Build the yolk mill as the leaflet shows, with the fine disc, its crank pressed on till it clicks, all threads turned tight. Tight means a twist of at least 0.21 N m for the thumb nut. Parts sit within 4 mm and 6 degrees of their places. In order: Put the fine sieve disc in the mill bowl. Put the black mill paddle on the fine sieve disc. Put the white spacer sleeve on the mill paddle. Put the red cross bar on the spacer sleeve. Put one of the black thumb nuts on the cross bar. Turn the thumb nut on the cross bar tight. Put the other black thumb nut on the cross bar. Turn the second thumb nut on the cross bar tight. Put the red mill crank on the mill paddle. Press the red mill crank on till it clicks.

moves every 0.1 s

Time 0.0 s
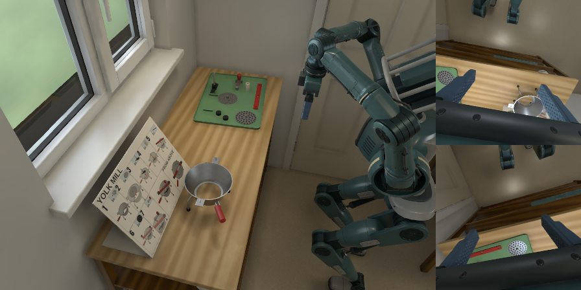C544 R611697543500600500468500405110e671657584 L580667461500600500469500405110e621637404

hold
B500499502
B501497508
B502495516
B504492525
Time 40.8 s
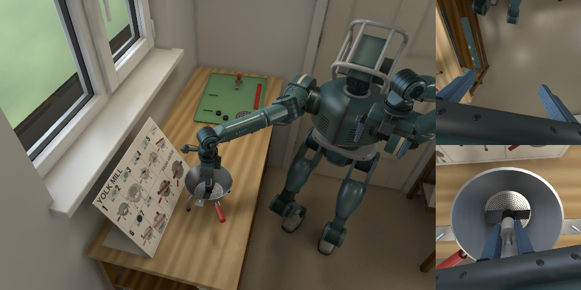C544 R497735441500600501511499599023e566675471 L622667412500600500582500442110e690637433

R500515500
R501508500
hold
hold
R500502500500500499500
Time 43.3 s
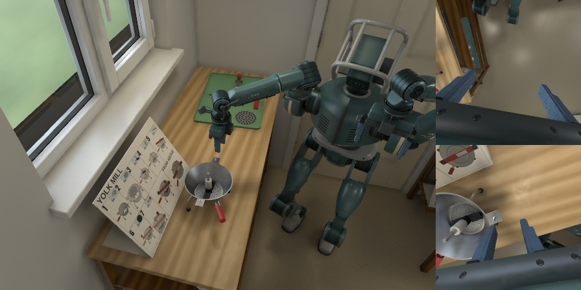C544 R510721475500600500542501591042e583648485 L622667412500600500582500442110e690637433

R523504564501517500500e520479522
R523504564501517500500e518485518
R523505564501518500500e516489515
R523505564501518500500e512490515
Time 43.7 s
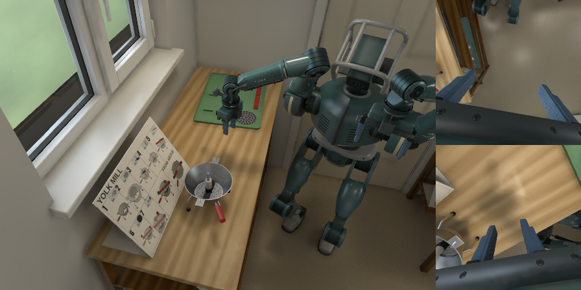C544 R519722498500600500560500580042e591641494 L622667412500600500582500442110e690637433

R522504564501517500500
R522504565501517500500
R522504564501517500500
R523504564501518500500
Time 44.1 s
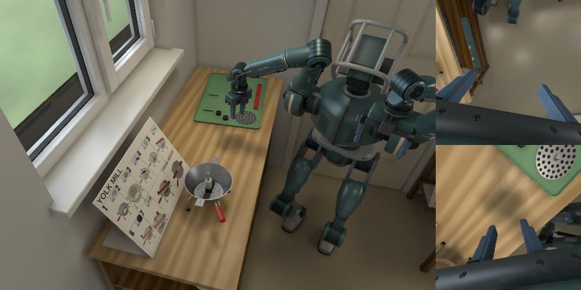C544 R531724527500600500580500560042e593637500 L622667412500600500582500442110e690637433

R523504564501518500500
R523505564501517500500e479498506
R523505565501517500500e464504497
R522504565501517500500e452506499
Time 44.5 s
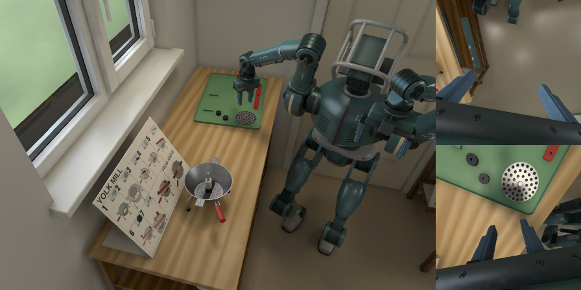C544 R541727553500600499592501538042e585636504 L623667412500600500582500442110e690637433

R522503565502517500500e455500518
R522503565502518500500e459496533
R523504566501518500500e457499541
R523504566501518499500e452505544
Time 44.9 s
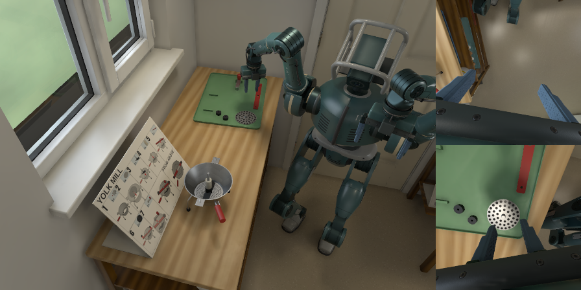C544 R551729579499600499599501514042e568635516 L623667412500600500582500442110e690637433

R523504565502517499500e452511548
R523505565502517500500e453517552
R523508565502517500500e452526557
R519522553501514499500e452536554
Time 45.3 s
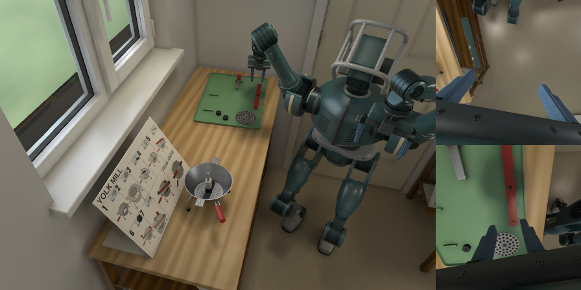C544 R560731604499600499599501489042e549641539 L623667412500600500582500442110e690637433

R512542535501509499500e454544547
R506550519e461545535
R503547509e474535525
R501535503e486523516
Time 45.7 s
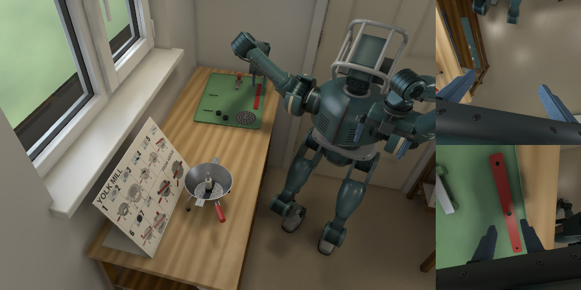C544 R564750614500600499598500481042e534658555 L622667412500600500582500442110e690637433

R500523501e492514509
R500512501e496508504
Re498503501
hold
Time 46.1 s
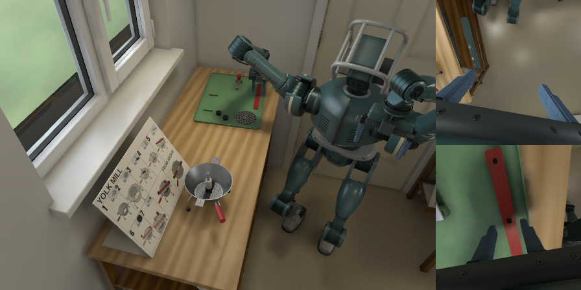C544 R564756614500600500598500481042e532662558 L622667412500600500582500442110e690637433

hold
R501508500500501500500
R502515500e495510507
R501518500500501500500e493514507
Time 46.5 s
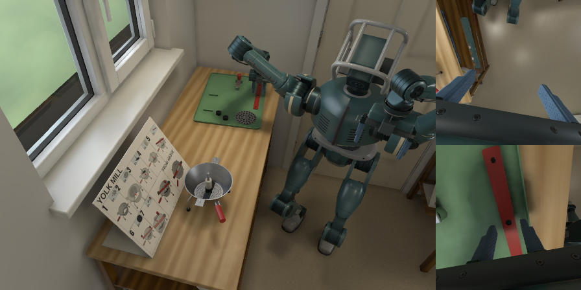C544 R564759614500600500598500480042e531664559 L623667412500600500582500442110e690637433

R500515500500501500460e494512505
R500509500e497507503
R500504500e499503502
hold
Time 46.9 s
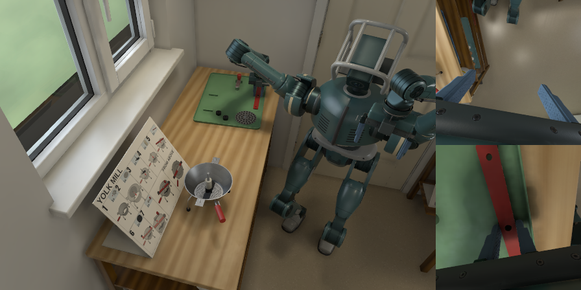C544 R564763614500600500598500479026e529667561 L622667412500600500582500442110e690637433

hold
hold
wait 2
R500492500
R500481499
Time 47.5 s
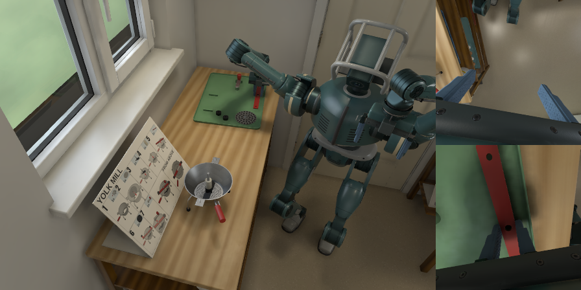C544 R564761614500600500598500480026e529667560 L622667412500600500582500442110e690637433

R499462498500498500500
R497449494500496500500
R490446482500487500500
R483452468500478500500
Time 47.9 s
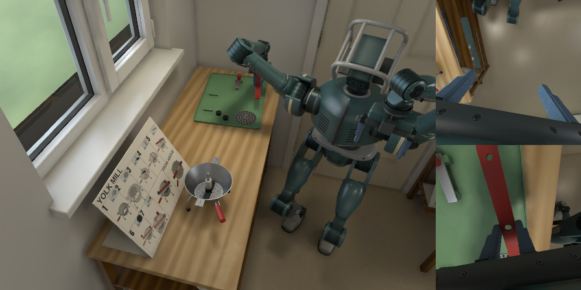C544 R561741609499600501600501492026e530660548 L622667412500600500582500442110e690637433

R475464455500469499500
R471475447500464499500
R469481444499461499500
R469481443499461499500
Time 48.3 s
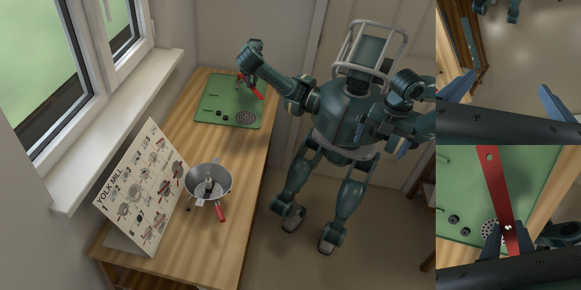C544 R549730588500600501591500542026e538654519 L622667412500600500582500442110e690637433

R469481444499461499500
R468481444500461500500
R469482446499462500500
R471483449499464500500
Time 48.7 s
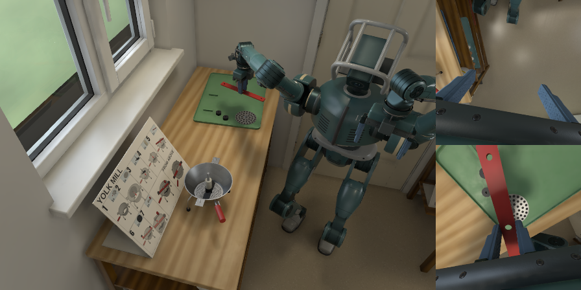C544 R536722565500600501555499583026e553654495 L622667412500600500582500442110e690637433

R475486457499470500500
R480489465499476500500
R486492476499484500500
R491495486499490500500
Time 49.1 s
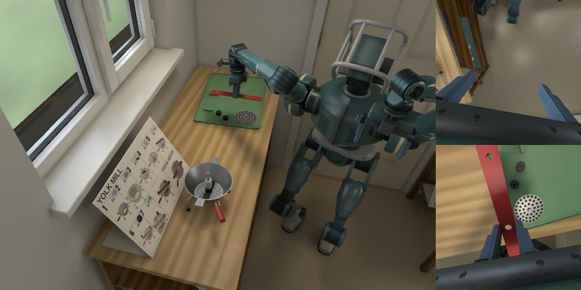C544 R529718553500600501527499596026e563655486 L622667412500600500582500442110e690637433

R496497494500495500500
R498499498
hold
hold
hold
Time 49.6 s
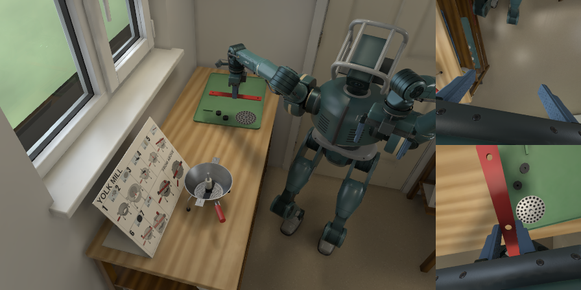C544 R528718552500600501524499597026e564655485 L622667412500600500582500442110e690637433

B504504500
B511510500
B520518501
B527524501
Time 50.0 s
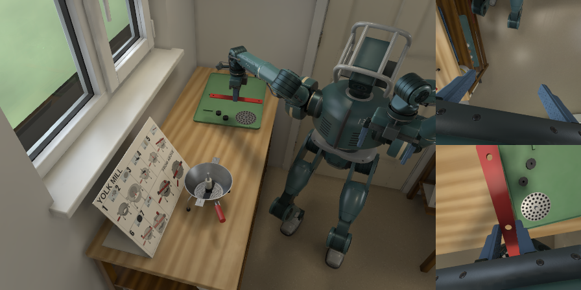C544 R529718547500600500524500597026e565655480 L623667407500600500582500442110e690637428

B532530501
B536533501
B538535502
B538534502
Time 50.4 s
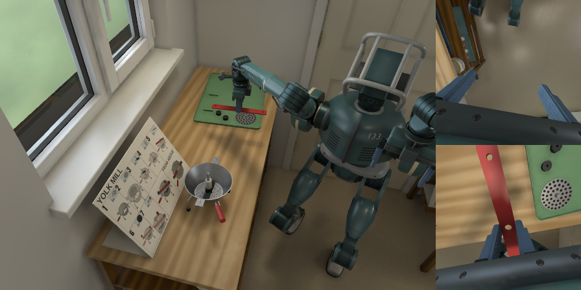C544 R531718523500600501524499597026e567655460 L626667384500600500582500443110e693637409

B536532501
B532529501
B526524501
B519518501
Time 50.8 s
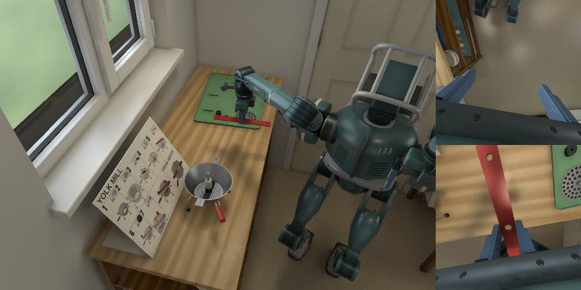C544 R533718506500600501523499597026e570655441 L629667367500600500582500443110e695637390

B511510500
R500500501
hold
hold
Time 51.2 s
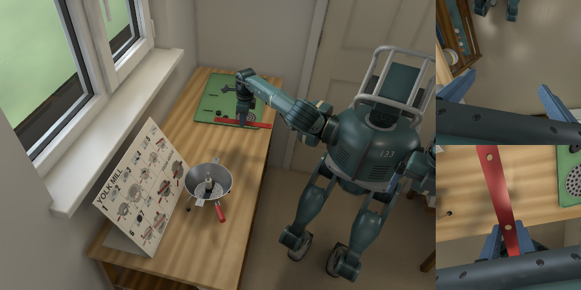C544 R533718504500600501523499597026e570655437 L629667365500600500582500443110e696637387

hold
hold
hold
R496498493500495500500
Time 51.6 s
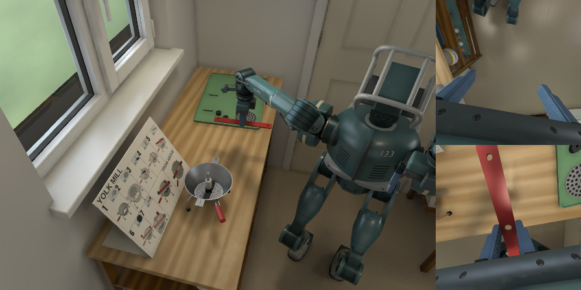C544 R533718504500600501523499597026e570655438 L629667365500600500582500443110e696637387

R491496484500489500500
R484493469500479500500
R477491457500471499500
R471488447500464499500
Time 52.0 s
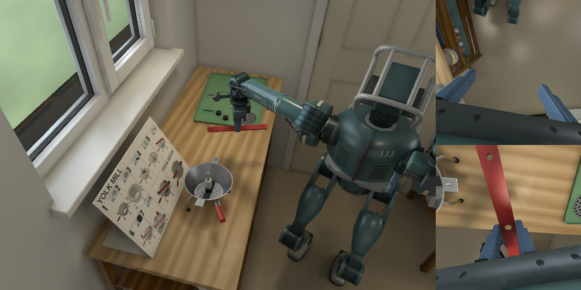C544 R525714490501600501490499599026e576656434 L629667365500600500582500443110e696637387

R469487443499461500500
R468486441498460500500
R468486440499459500500e504496502
R467486440499459500500
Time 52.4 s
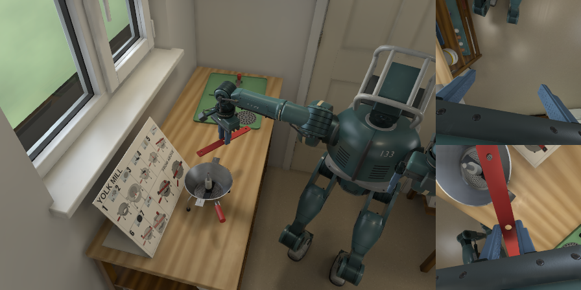C544 R513709469500600501442500582026e580656432 L629667365500600500582500443110e696637387

R468487440499459500500
R469492443499461500500
R471500448499464500500
R480517464499475500500
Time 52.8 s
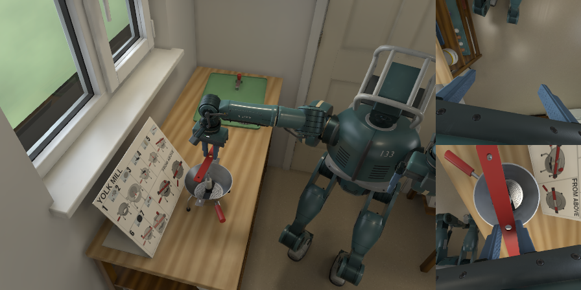C544 R499706443500600500406500534026e575657434 L629667365500600500582500443110e696637387

R489532482499487500500
R496531494
R499520499500499500500
R500509501
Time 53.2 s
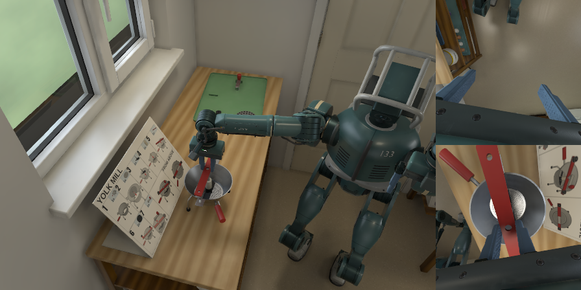C544 R498717441500600500404500527026e572661431 L629667365500600500582500443110e696637387

hold
hold
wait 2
R501505501
R502511501
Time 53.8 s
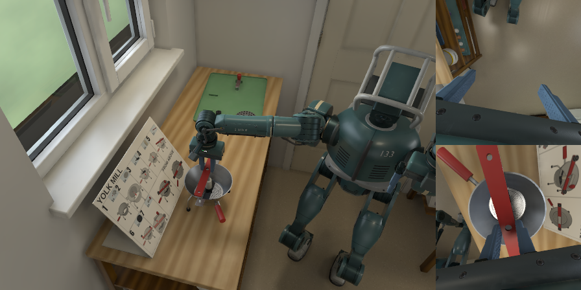C544 R498718441500600500404500528026e572662431 L629667365500600500582500443110e696637387

R502513501
R501511501
R500510500
R500510499
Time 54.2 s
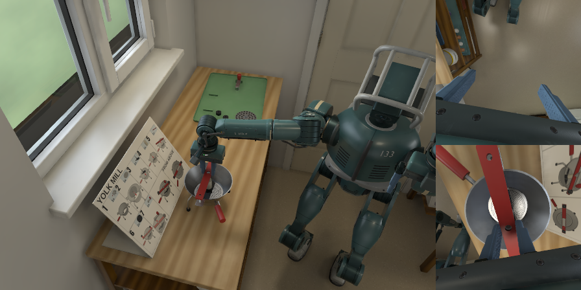C544 R498723441500600500404500527026e572664430 L629667365500600500582500443110e696637387

R500511499
R500511499e500501500
R500511500
R500511500
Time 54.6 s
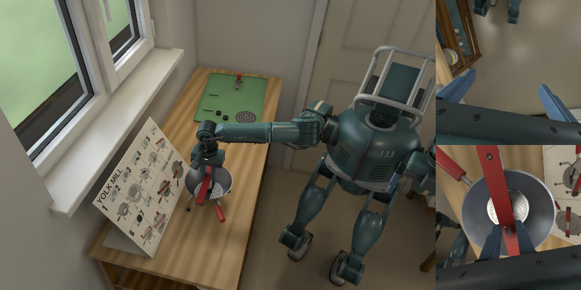C544 R498728441500600500404500527026e572665429 L629667365500600500582500443110e696637387

R501511500
R500509500
R500505500
hold
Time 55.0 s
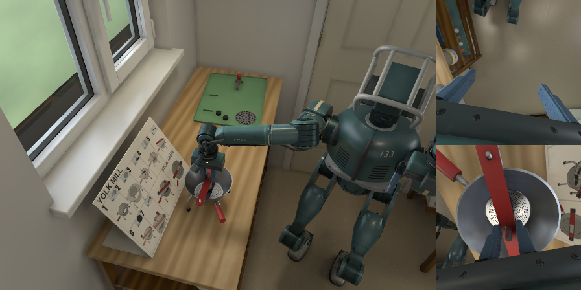C544 R498731441500600500404500527026e572666429 L629667365500600500582500443110e696637387

hold
hold
R500501500500500500515
hold
hold
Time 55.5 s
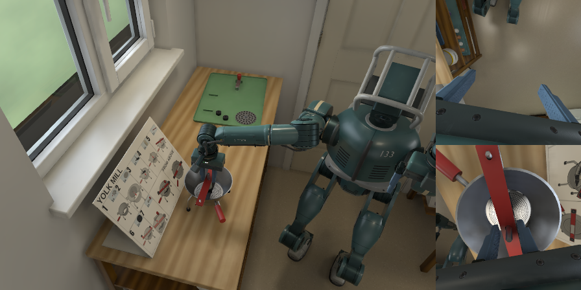C544 R498732441500600499404500527035e572666429 L629667365500600500582500443110e696637387

hold
hold
hold
R500496500
R500488500
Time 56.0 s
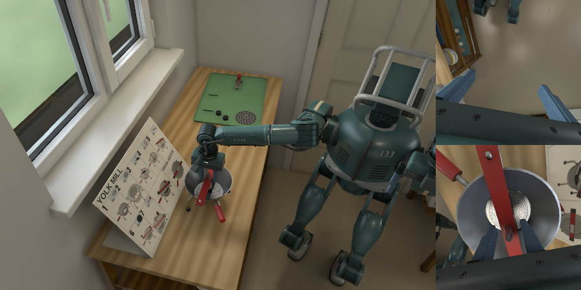C544 R498731441500600500404500528041e572666429 L629667365500600500582500443110e696637387

R500476507500502500500
R501465518500506500500
R502468535500512500503
R503485551500518500500
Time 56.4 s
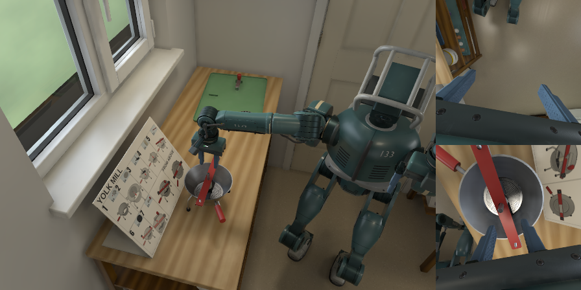C544 R499719451500600499408500539044e572661432 L629667365500600500582500443110e696637387

R504501561500521500500
R504507565501522500500
R504508565501521500500
R504508565501522500500
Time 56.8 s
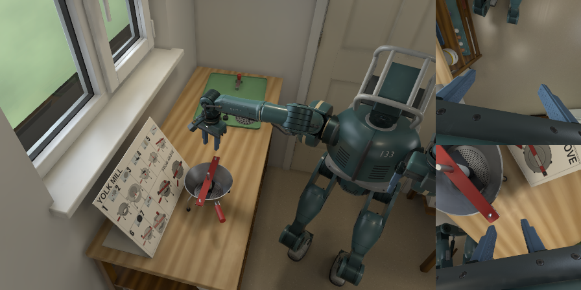C544 R501722478500600500424500565044e566658437 L629667365500600500582500443110e696637387

R505508564500522500500
R505508564500522500500
R504508564500521500500e472496529
R504508564501521500500e471497532
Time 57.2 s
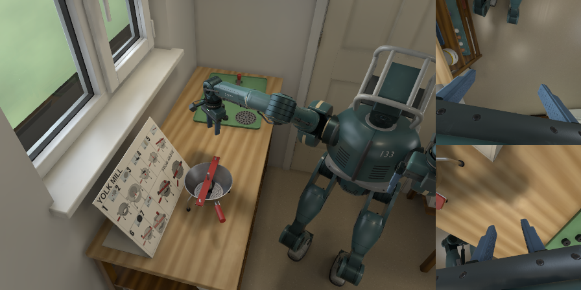C544 R503725501500600499445501584044e555656448 L629667365500600500582500443110e696637387

R504508563501522500500
R504508564501522501500
R504509564501522501500
R504508564500521500500
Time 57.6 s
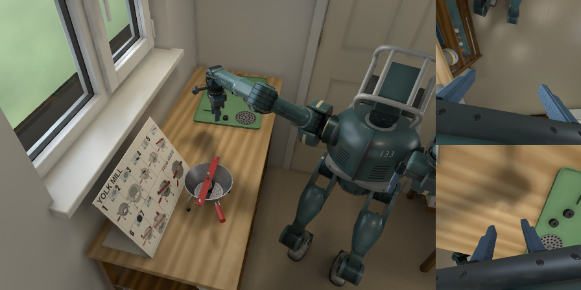C544 R506729531500600500478500598044e543657464 L629667365500600500582500443110e696637387

R504508564500521500500
R504508564501522500500
R504509563501522501500
R504510563501522501500
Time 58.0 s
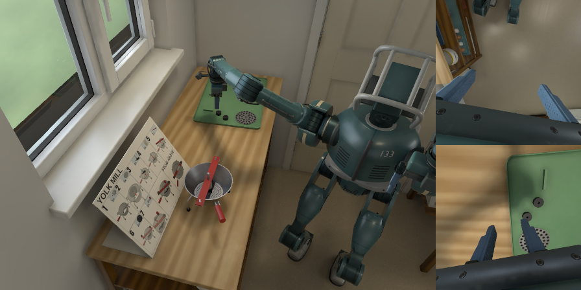C544 R508733557500600500509500600044e534662485 L629667365500600500582500443110e696637387

R504519558500520501500
R503532549500516500500
R502540534501511500500
R500541519501506501500
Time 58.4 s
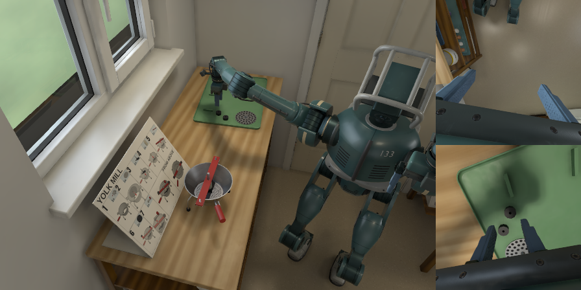C544 R510747575501600500530500595044e530671504 L629667365500600500582500443110e696637387

R499534507501503501500
R500524502
R500513500
hold
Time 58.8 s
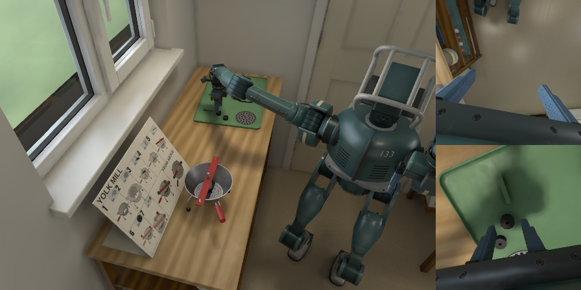C544 R510755576500600500532500595044e528675507 L629667365500600500582500443110e696637387

hold
hold
hold
R500504499500502500500
R500508498500503500500
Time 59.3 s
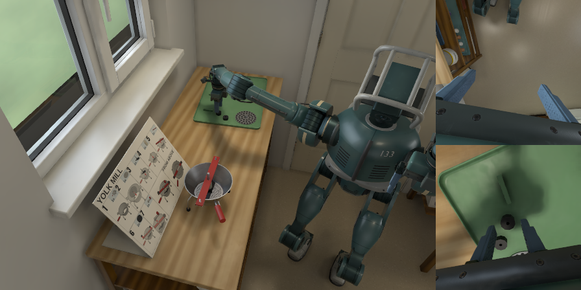C544 R510756576500600500533500594044e528676507 L629667365500600500582500443110e696637387

R501513498500504500500
R501515499500504500500
R501513500
R500509500500500500460
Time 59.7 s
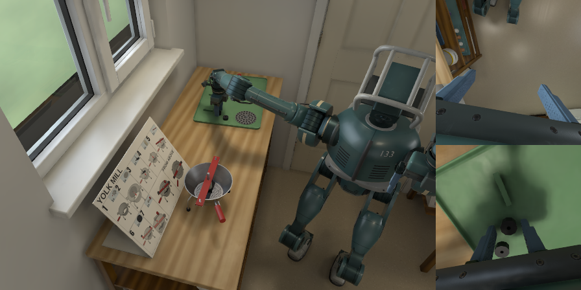C544 R510762576500600500537500593043e528677507 L629667365500600500582500443110e696637387

R500505500500500500460
R500503500500500500462
hold
hold
R500493500
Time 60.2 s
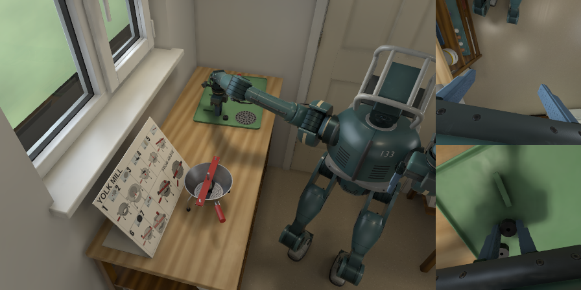C544 R510762575500600500537500593028e528678508 L629667365500600500582500443110e696637387

R500483499
R499466494500496500500
R500454487500491500500
R499452472500481500500
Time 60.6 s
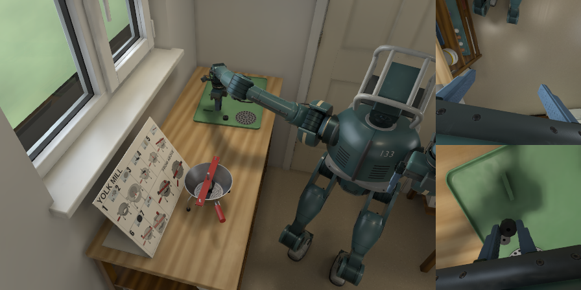C544 R510753574500600500533500594028e529672503 L629667365500600500582500443110e696637387

R499460457500470499500
R499471445500462499500
R499480439500458499500
R498485437499457499500
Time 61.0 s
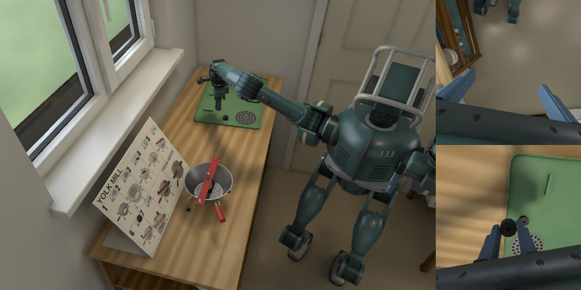C544 R509738556499600501490499599028e535660484 L629667365500600500582500443110e696637387

R498486437499456499500
R499485438500456499500
R499485437500456499500
R498485437500457499500
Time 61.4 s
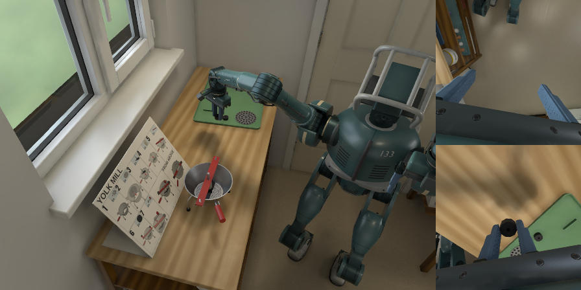C544 R508731530500600501433499574028e548651466 L629667365500600500582500443110e696637387

R498485437500456499500
R498484437499456499500
R498484437499457499500
R498485437500457499500
